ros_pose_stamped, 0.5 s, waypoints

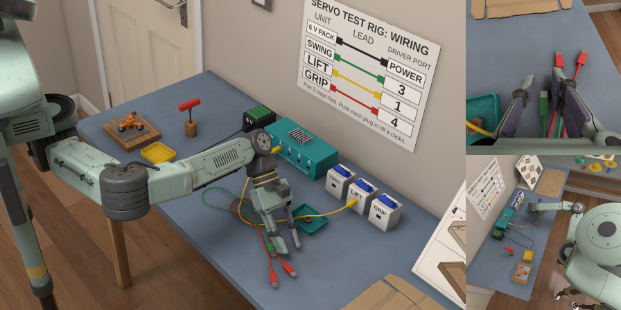R 657 -407 28, 3 -69 -73, -100 -5 0, 28. Base. Camera 137 -1165 1013, 35 70 -62, 90 -44 0
pose: {position: {x: 0.6567, y: -0.4069, z: 0.0284}, orientation: {x: 0.673, y: -0.640, z: 0.266, w: 0.256}}
gripper: {position: 0.0278}
base: {forward: 0.0000, left: 0.0000, turn_left: 0.000}

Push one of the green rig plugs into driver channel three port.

pose: {position: {x: 0.6557, y: -0.3744, z: 0.0274}, orientation: {x: 0.674, y: -0.641, z: 0.265, w: 0.252}}
gripper: {position: 0.0280}
base: {forward: 0.0001, left: 0.0001, turn_left: 0.000}
